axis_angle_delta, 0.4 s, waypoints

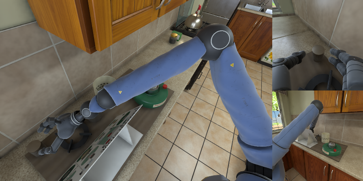R 771 411 122, 28 79 -54, 94 -34 0, 76, tips 0 -50 177, 15 48 178, -15 48 179. Camera 371 279 739, 46 -47 -75, -64 -76 8

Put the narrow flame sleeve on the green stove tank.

position: 0.4 0.8 -0.9; rotation: 0.22 0.70 -0.68 0.1; thumb: 0.0 0.0 0.0; index: 0.0 0.0 0.0; middle: 0.0 -0.1 0.0
